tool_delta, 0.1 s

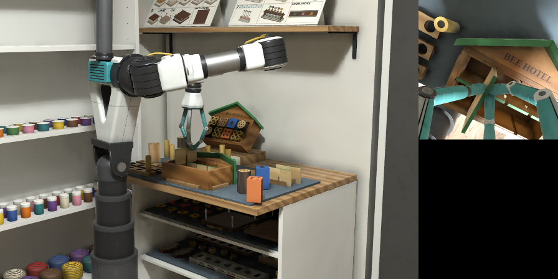R -65 406 2111, -3 100 -2, 71 1 -71, 1, tips 0 -9 198, 5 4 198, -3 4 199. Base. Camera 1370, 0 18 98, 100 0 0

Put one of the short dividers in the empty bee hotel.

R500500506500500500532t500524490i474484486m528482484
